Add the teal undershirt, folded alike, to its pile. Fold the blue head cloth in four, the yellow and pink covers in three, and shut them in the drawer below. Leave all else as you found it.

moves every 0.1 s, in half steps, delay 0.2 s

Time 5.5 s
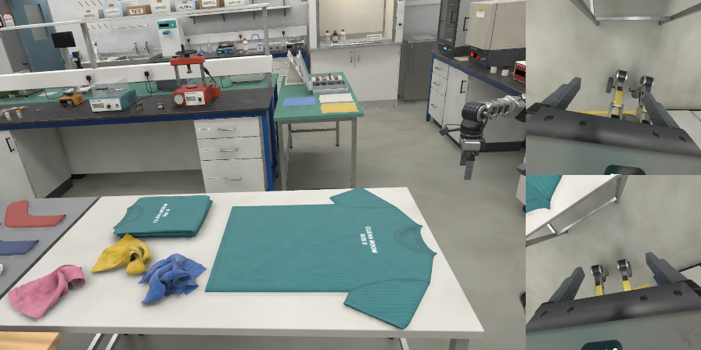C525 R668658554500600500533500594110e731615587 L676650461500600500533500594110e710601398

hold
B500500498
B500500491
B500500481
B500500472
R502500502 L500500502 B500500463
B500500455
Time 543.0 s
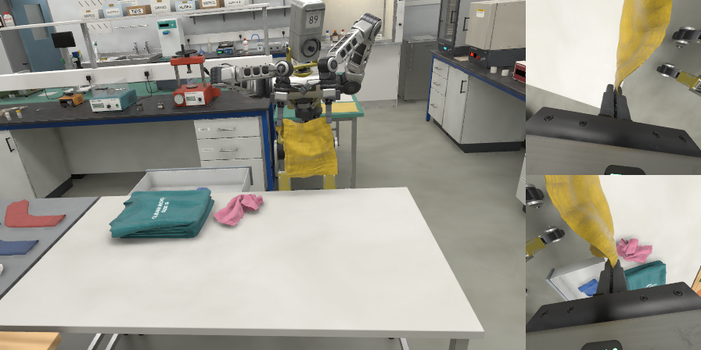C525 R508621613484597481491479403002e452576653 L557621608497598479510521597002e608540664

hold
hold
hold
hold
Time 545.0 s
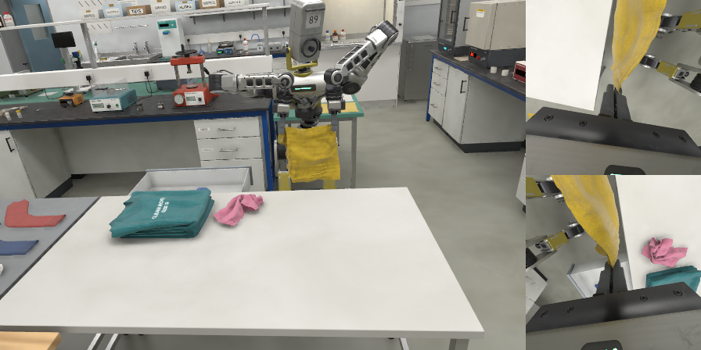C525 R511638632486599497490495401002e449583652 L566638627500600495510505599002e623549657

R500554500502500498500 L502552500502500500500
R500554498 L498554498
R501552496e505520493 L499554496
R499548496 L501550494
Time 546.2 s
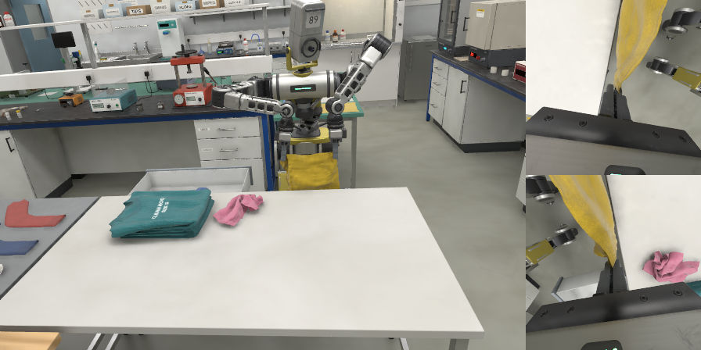C525 R510664622485599494490492401002e451596648 L565664617499600492510508599002e613558644

R495518452 L495518452496498499500e511546476
R495516452496500499500 L495518452e510544478
R495516452 L495518452498500502500e510544480
R495516452 L495516452498500502500e510544482
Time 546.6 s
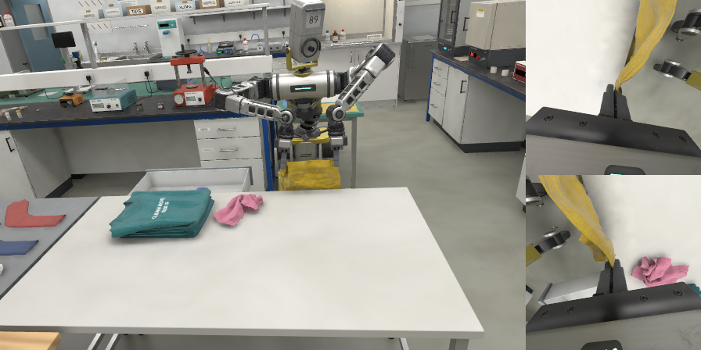C525 R509668612485598491490489401002e453598646 L564668606499599489510511599002e615567639

R495518452498500502500 L495516452496500499500e505544483
R495518452496500501500 L495516452e501548482
R495518454 L497518455e501548484
R497518455 L497520455
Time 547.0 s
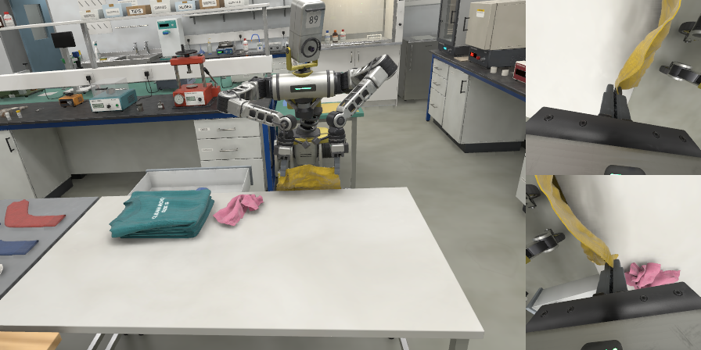C525 R508672601484598489490488401002e457601645 L563672596499599487510513599002e616577634

R496520456 L494520456
R496520456502500498500 L494520456502500500500
R496522456 L494522456
R496522456502500500500 L496522456502500500500
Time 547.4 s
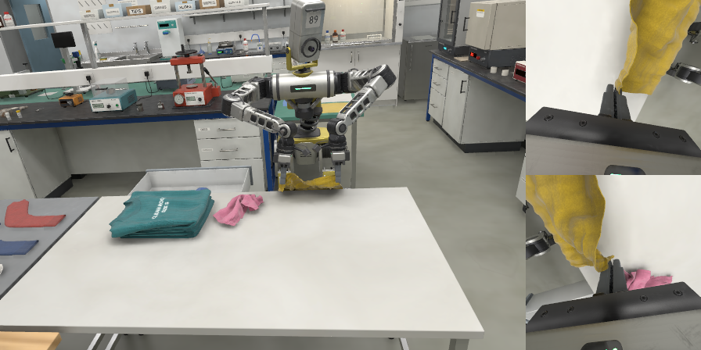C525 R507676592485598489490487401002e461604643 L562676586499599487510513599002e614586631

R495520460502498500500 L495520460
R496518467 L496518467
R497512473500500500500 L497514475502500500500
R500508482 L499508484
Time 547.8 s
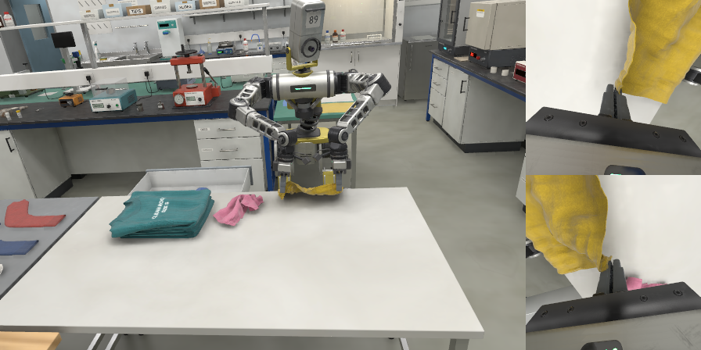C525 R506681582485598491490490401002e469609640 L561681576499599489510511599002e608595628

R500504492 L500504492
R500502498
hold
hold
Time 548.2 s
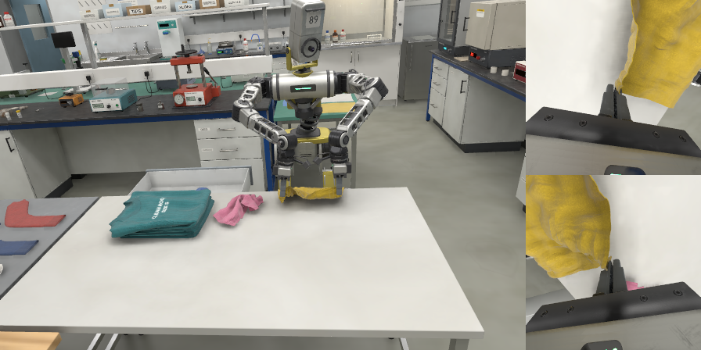C525 R506682580485598491490490401002e472610640 L561682574499599490510510599002e606597628

hold
hold
hold
hold
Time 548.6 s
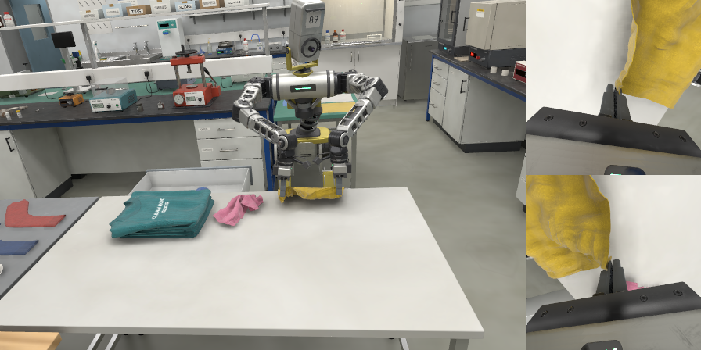C525 R506682580485598491490489401002e472611640 L561682574499599490510510599002e606597628

hold
hold
hold
R500500492498500500500 L500500492498498500500
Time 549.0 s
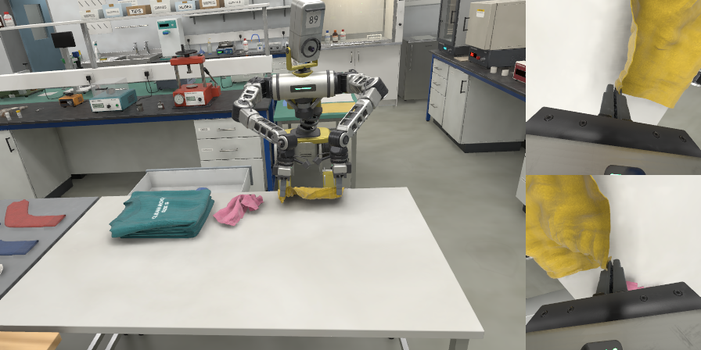C525 R506682580485598491490489401002e472610640 L561682574499599490510510599002e606597628

R498500481494500501500 L498500481494498501500
R497500471492500500500e513498498 L497502471490500500500
R496500467490500500500e515496497 L497500465487500502500
R497500461487500502500 L495500462487500502500
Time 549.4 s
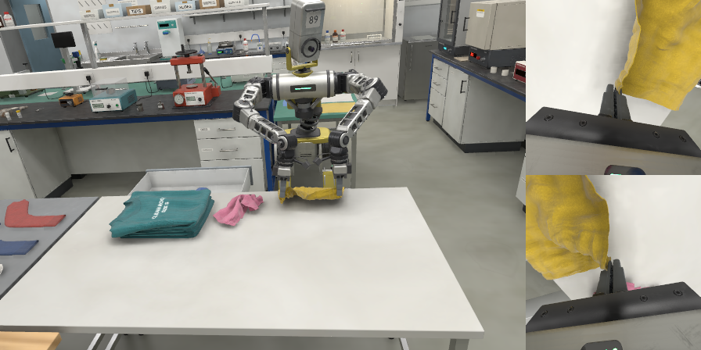C525 R505682576485598487490486401002e473611640 L561682571499599486510514598002e605598628

R495500460485500501500 L495500460487500502500
R496500467487500502500 L497500465487500502500
R497500471490500500500 L496498471487500502500
R498500477492500500500 L498498477492498500500
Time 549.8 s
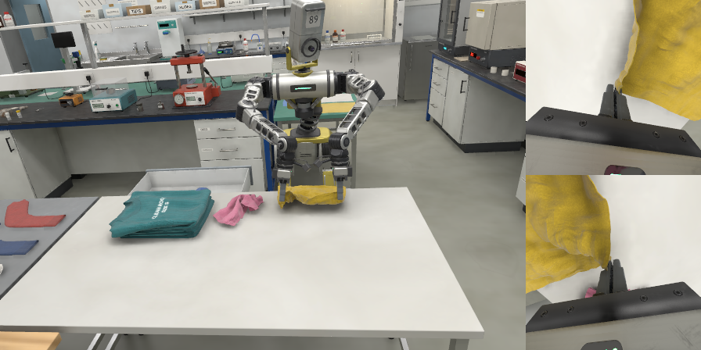C525 R505682568484596478490477403002e477611639 L560682563498597477510523597002e602600627

R499500484494500501500 L499500484494498501500
R500500492
hold
L500500500
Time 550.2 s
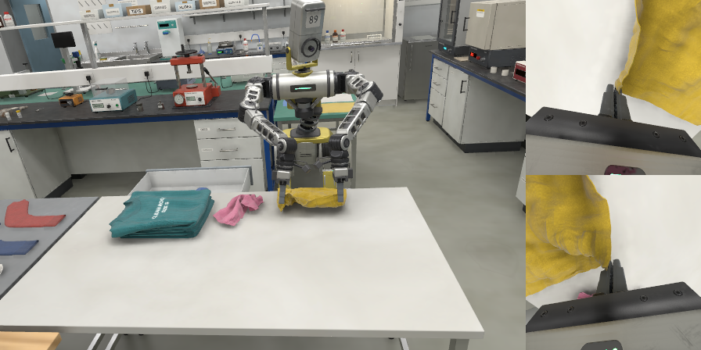C525 R504682565484595474490473404002e478612639 L559682559497596472509528596002e601601627

hold
L500500498
R498504498 L503504496
R497508495500500498500 L507508493
R497514493499500496500 L512514490
R496518491499498496500 L512518490500502498500
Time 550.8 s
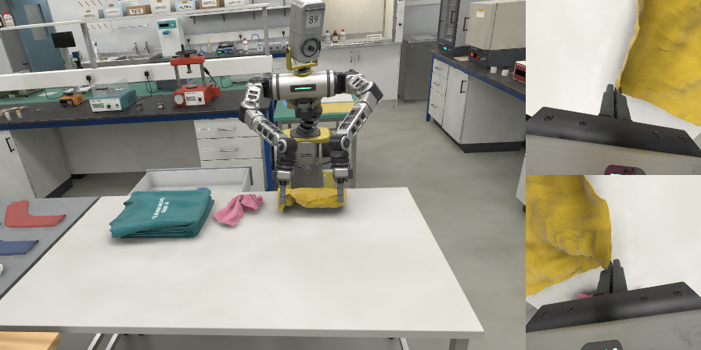C525 R504682564484595474490472404002e479612639 L560682559497596472509528596002e601601627

R494520491499498496500 L512520490
R497520493499498496500 L512522492500500500500
R498520498499500496500 L511520494
R500522500499500496500 L511522496
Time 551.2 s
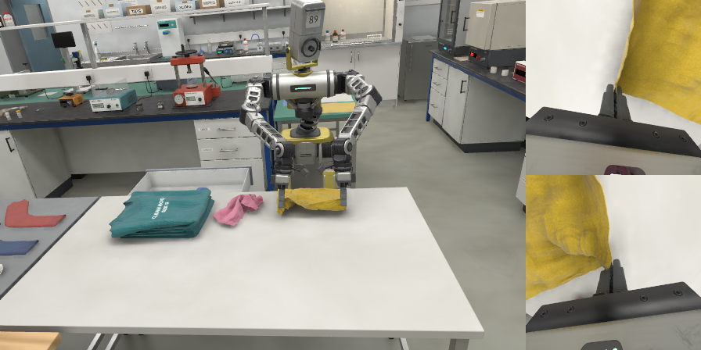C525 R503686563487596474490472404002e479615639 L562686557498596473510527596002e600605627

R498522500499498496500 L511520498498500500500
R496520499497498495500 L508518500
R498514500 L506514499498500500500
R500510500498500498500 L504510499
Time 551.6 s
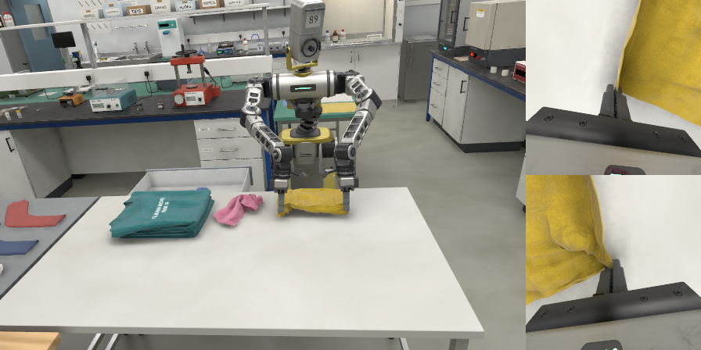C525 R503691562490596473490472405002e479618640 L564691556498596472510528596002e600608627

R500506500 L502506498
hold
hold
R500500500
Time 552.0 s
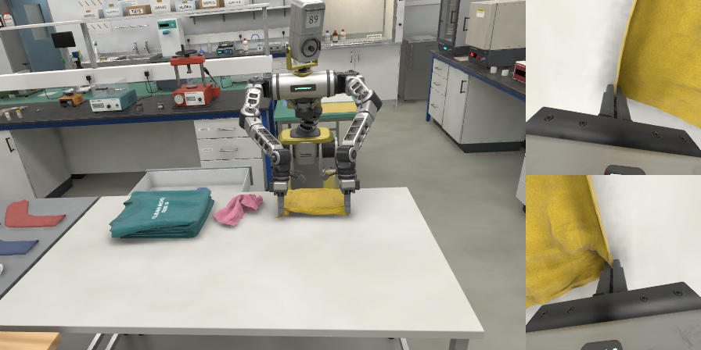C525 R503693562492595471490471405002e478619640 L565693556498596471510529595002e600609627

R500500500500500500518 L500502500500500500518
hold
L500500500
hold
hold
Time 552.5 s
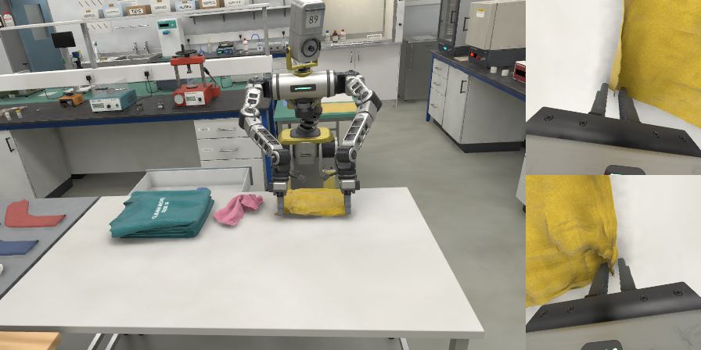C525 R503693562492595471490471405020e478619640 L565693556498596472510529595020e600610627

hold
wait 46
R497498485494498499500 L499500485494500501500
R496498471488498500500 L499498471485500501500
R494498458480498498500 L498498459477500504500e502514500
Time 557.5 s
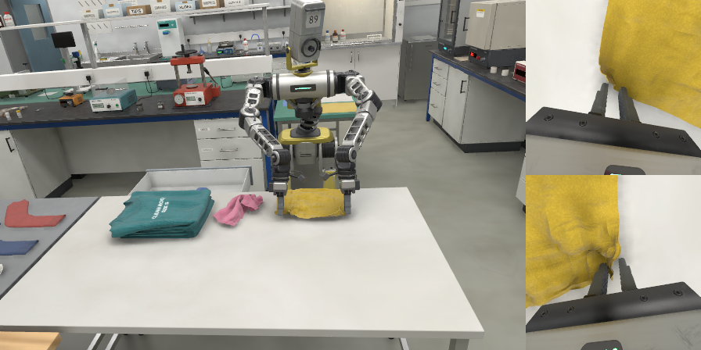C525 R503693562492595471490470405020e478619640 L565693555497596471510529595020e600610627

R495496454474496497503 L499496455475500503503
R493488464478498498500 L499490465479500502500
R496478481488498498505 L498478481487500502505
R498460489 L500460490
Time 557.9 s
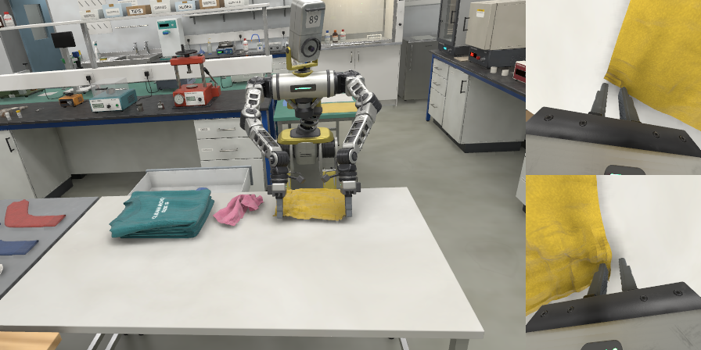C525 R502692553494590457492456410023e478620641 L565692547496590456509544589023e600612627

R499448494498500500503e485466495 L501448494498500500503
R500448498502500500500e489464496 L498448500502500500500
R501454504506500499500e493470497 L502454502506500499500
R502458509508500500500 L501458506508500500500
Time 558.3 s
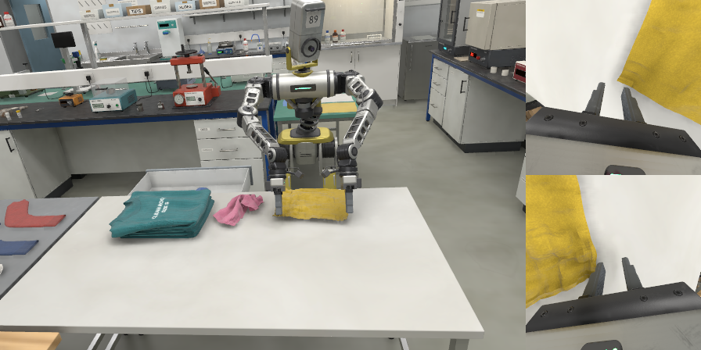C525 R501685551495588453492453412031e476616640 L565685545495588453509547588031e602607627

R502462513510500500503 L502460513510500500504
R502464521513500498500 L502464523513500498500
R503464527513500498500 L503466527513500498500
R504464531513500498500 L504466531513500498500
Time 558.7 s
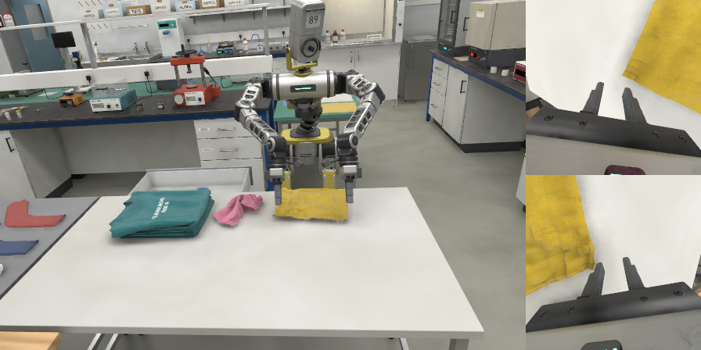C525 R501675553495591458492458410034e474610640 L565675546496591458509542590035e604601627

R505468536513500498504 L505466536512500500504
R506470542511500498500 L506468542510500500500
R507470546510500500500 L507472546511500498500
R505474546510500500500 L507474546511500498500
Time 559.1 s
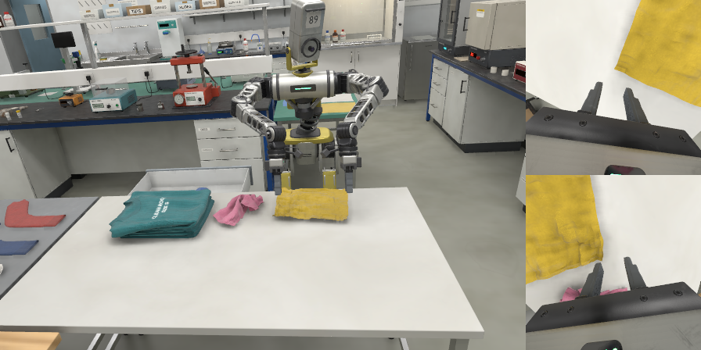C525 R502668559497594467491467406038e470605640 L566668553496594466509534594039e608595628

R506480542510500500500 L506480542510500500500
R504486533508500500500e485484505 L504486531508500500500
R504490523506500499500e491482504 L504490523506500499500
R500494512e496490501 L500494512
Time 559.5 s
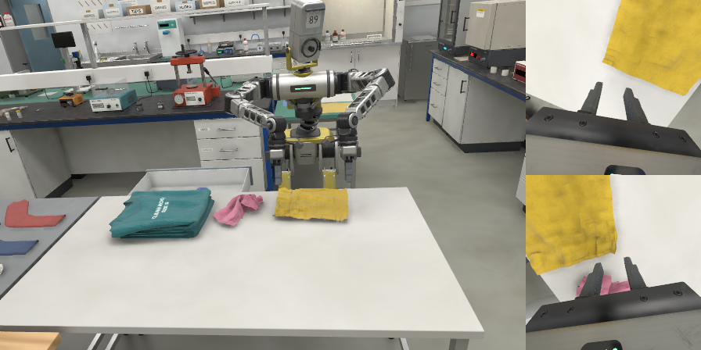C525 R504662569497596474491473404038e464601642 L567662563497596473510527596039e614589630

hold
R500502500 L500500500
hold
hold
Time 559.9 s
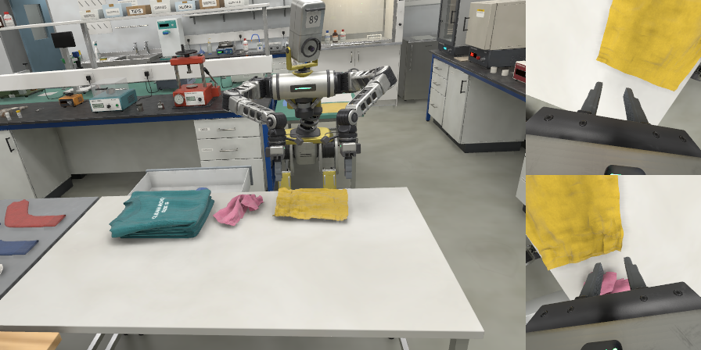C525 R504661572497597476491476403038e462599642 L567661566497597475510525596039e615587631

hold
B505500500
B517500500
B530500500
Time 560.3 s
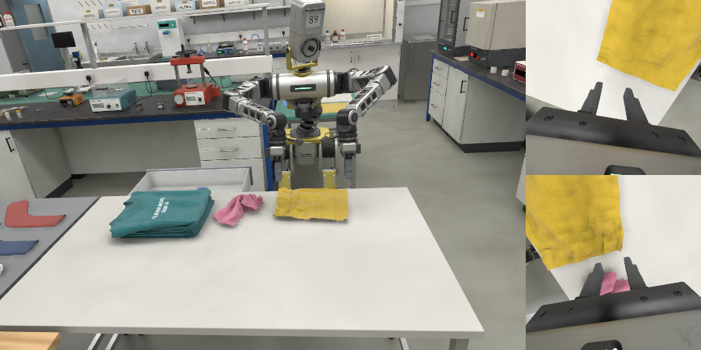C525 R504661572497597476491476403038e462599642 L567661566497597475510525596039e615587631

B536500500
B530500500
B515500500
hold
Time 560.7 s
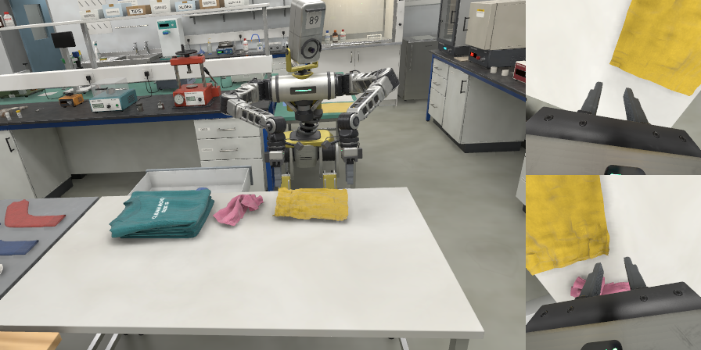C525 R503661559497597476491476403038e461599632 L566661553497597476510525596039e614587620

hold
hold
hold
hold
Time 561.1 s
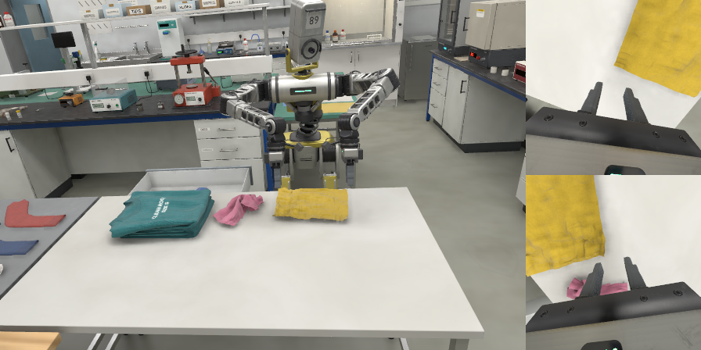C525 R503661558497597476491476403038e461599628 L566661552497597475510525596039e614587616

hold
R506500511500508500500 L498500498500506500500
R512502523502516498500 L497502495502514498500
R522502535505524497500 L495502493505522497500
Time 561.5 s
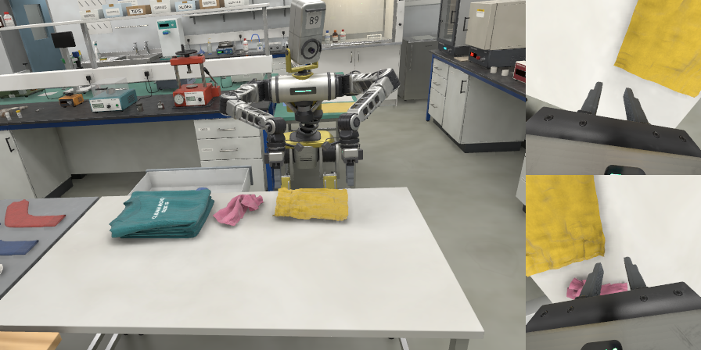C525 R503661558497597476490476403038e461599628 L566661552497597475510525596039e614587617

R528502544505530497500 L493504493505530497500
R529504548505534497500 L491504492505532497500
R529504548505534497500 L491504494505532497500
R530506547507534497500 L489506496505532497500
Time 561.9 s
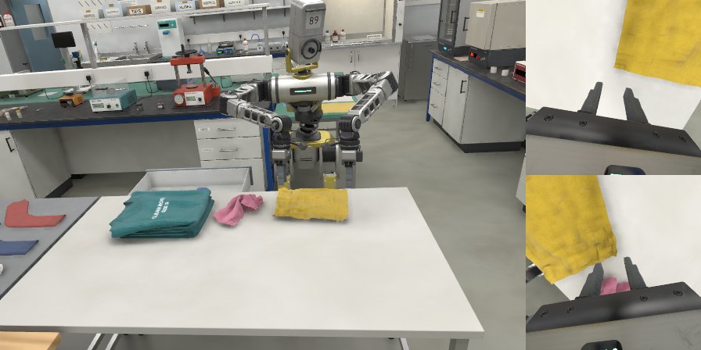C525 R508661566495598480472479406038e460598628 L565661550495598479528522594039e612589616

R532506543507534497500e513494496 L489506496507532497500
R532508543505536497500 L488508498507532497500
R531508541505536497500 L488508498504532499500
R531510539507534497500 L486510499504532499500
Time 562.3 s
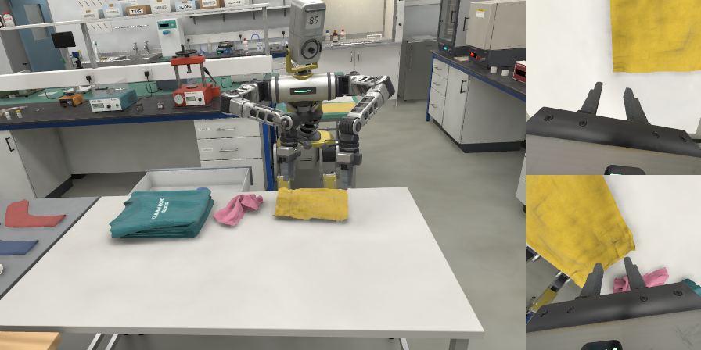C525 R514663576492599485448483416038e462598628 L563663549493599485550516585039e609593615

R534510537507534497500 L488510500505532497500
R534510535505534497500 L486510499505532497500
R532510533505534497500 L485510501505532497500
R535512531503534494500 L483512503501532496500
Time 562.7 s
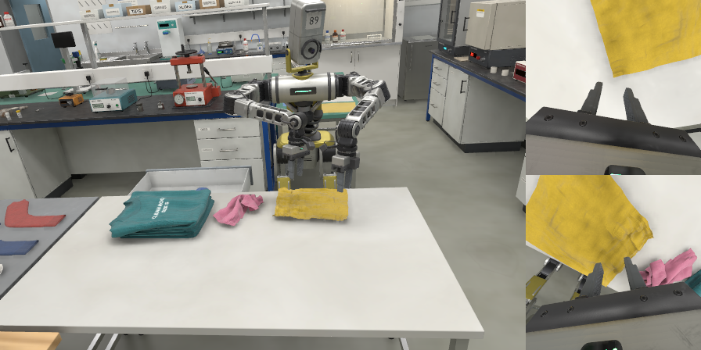C525 R521665584491599491428487432038e465599627 L560665549491599491569513571039e604597613

R537514530503532494500 L483514505497532493500
R541514530501532496500e524502494 L476514506497534493500
R543514529501534496500 L474514507497534495500
R545516529501532496500 L471518511495534495500
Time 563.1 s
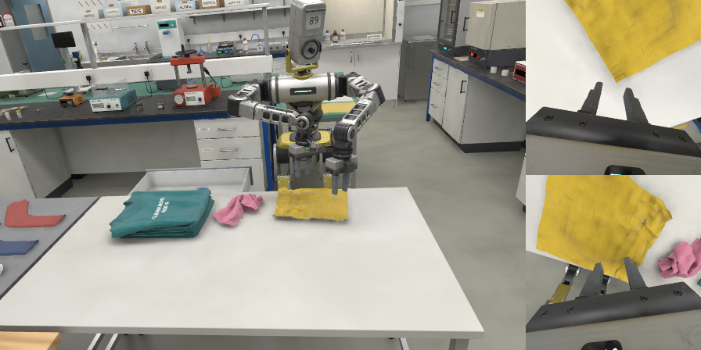C525 R529667591493600495413491451038e469601626 L556667550493600493585510552039e599599613

R545520529501532496500 L469520510495534495500
R546522527501532494500 L467522512497534495500
R544524525501532494500 L467522510497534495500
R541526522501532496500 L471526511495534493500
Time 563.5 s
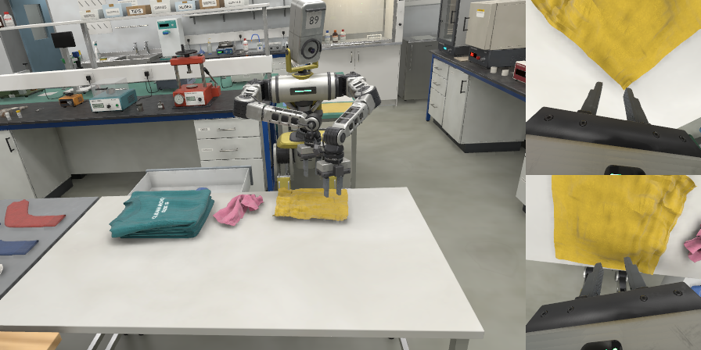C525 R540672598495600498403495477038e476603624 L549672552495600492596507526039e594602613

R537530519501532496500 L473530511495534493500
R530532514501532496500 L478532510497534495500
R522534512501532494500e516516499 L482532507497534495500
R515536507501528496500 L489538502497530495500
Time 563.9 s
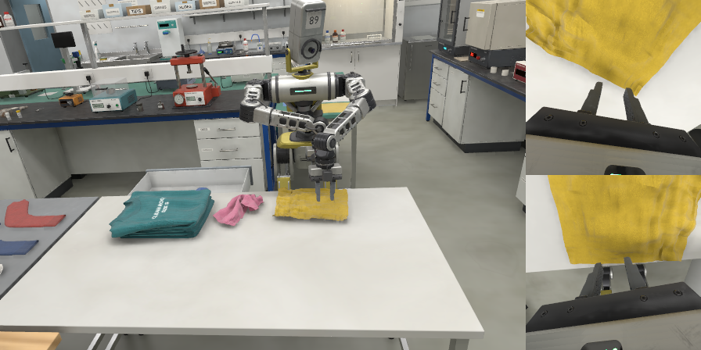C525 R547677602497600499400497498038e481607624 L543677554497599490600503503039e591604613

R507542503501522496500 L494542501496524497500
R504550503500514498500 L498548500498512498500
R502552500 L500550500
R500544500 L500544500500500500500
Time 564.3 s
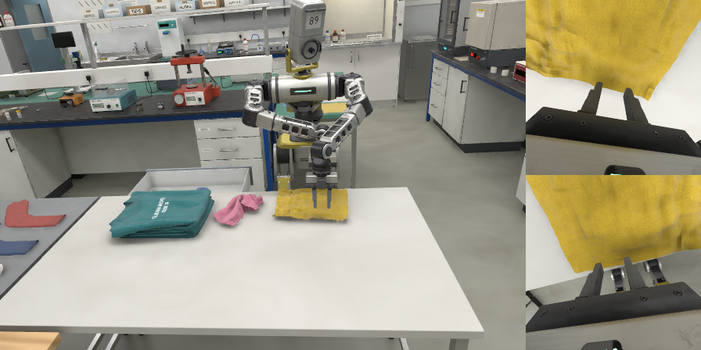C525 R550686603500600500401500517038e483611624 L541686555498599488599500483039e588609613

R500532500 L500532500
R500516500 L500516500
hold
L500500500
